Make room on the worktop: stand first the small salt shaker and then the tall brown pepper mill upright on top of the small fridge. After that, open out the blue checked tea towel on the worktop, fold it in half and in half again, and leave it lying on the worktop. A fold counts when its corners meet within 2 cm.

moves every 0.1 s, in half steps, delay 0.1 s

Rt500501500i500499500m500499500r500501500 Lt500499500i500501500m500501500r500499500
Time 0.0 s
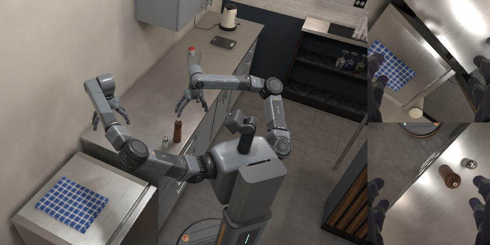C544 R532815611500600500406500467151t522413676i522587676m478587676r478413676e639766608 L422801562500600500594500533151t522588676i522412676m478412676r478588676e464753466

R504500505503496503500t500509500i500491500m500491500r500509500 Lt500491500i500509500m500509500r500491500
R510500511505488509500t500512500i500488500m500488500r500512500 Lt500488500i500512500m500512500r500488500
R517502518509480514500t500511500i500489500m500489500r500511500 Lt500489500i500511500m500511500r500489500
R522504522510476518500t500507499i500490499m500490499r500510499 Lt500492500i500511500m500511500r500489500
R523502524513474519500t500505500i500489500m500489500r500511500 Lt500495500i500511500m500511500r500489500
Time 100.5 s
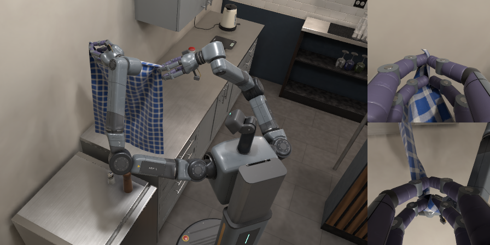C544 R489715561414551505480476405000t522495676i522507677m478509677r478491677e610759598 L405709595428511568564474572000t520505674i522491678m478492677r478510677e448782481

R487474462 L485500488
R487476462501496502500 L485500488499500503500
R488478466501494502500 L486500490
R495486480 L490500495499498503500
hold
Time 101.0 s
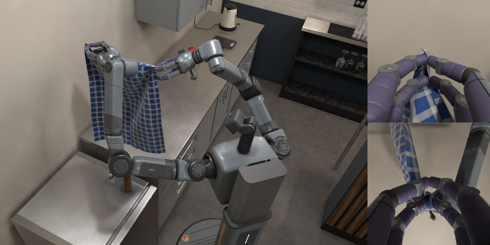C544 R485709552414550501484475404000t522495676i522507677m478509677r478491677e605755592 L402709592427511568564476573000t520505674i522491678m478492677r478510677e447783479

hold
hold
R506498498
R503498497
hold
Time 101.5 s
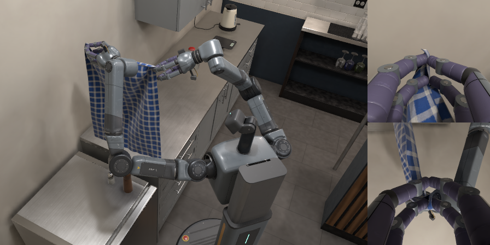C544 R485709552414550501484475404000t522495676i522507677m478509677r478491677e605755592 L402709592427511568564476573000t520505674i522491678m478492677r478510677e447783479

hold
hold
hold
hold
hold
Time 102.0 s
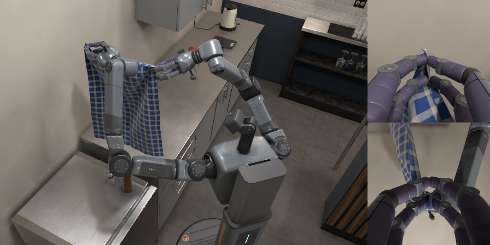C544 R485709552413550501484475404000t522495676i522507677m478509677r478491677e605755592 L402709592427511568564476573000t520505674i522491678m478492677r478510677e447783479

hold
hold
hold
hold
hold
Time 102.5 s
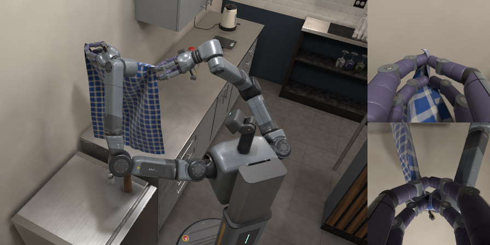C544 R485709552413550501484475404000t522495676i522507677m478509677r478491677e605755592 L402709592427511568564476573000t520505674i522491678m478492677r478510677e447783479

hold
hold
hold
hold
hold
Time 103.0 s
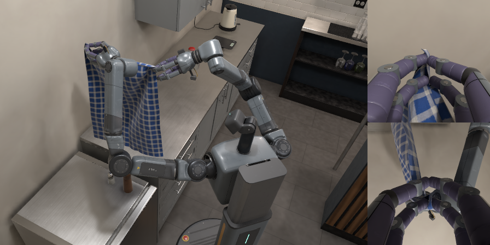C544 R485709552414550501484475404000t522495676i522507677m478509677r478491677e605755592 L402709592427511568564476573000t520505674i522491678m478492677r478510677e447783479

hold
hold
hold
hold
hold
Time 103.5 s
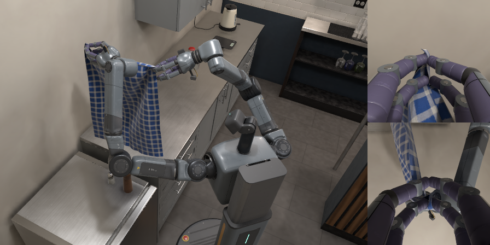C544 R485709552414550501484475404000t522495676i522507677m478509677r478491677e605755592 L402709592427511568564476573000t520505674i522491678m478492677r478510677e447783479

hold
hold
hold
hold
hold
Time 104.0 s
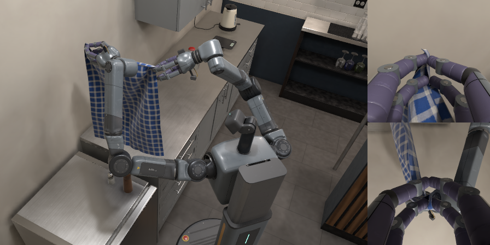C544 R485709552414550501484475404000t522495676i522507677m478509677r478491677e605755592 L402709592427511568564476573000t520505674i522491678m478492677r478510677e447783479

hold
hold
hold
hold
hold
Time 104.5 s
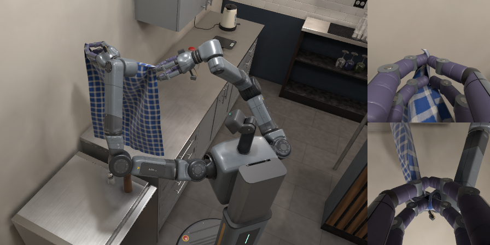C544 R485709552414550501484475404000t522495676i522507677m478509677r478491677e605755592 L402709592427511568564476573000t520505674i522491678m478492677r478510677e447783479

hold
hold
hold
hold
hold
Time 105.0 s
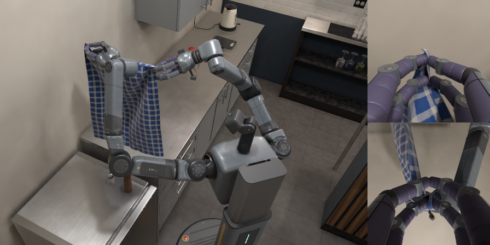C544 R485709552414550501484475404000t522495676i522507677m478509677r478491677e605755592 L402709592427511568564476573000t520505674i522491678m478492677r478510677e447783479

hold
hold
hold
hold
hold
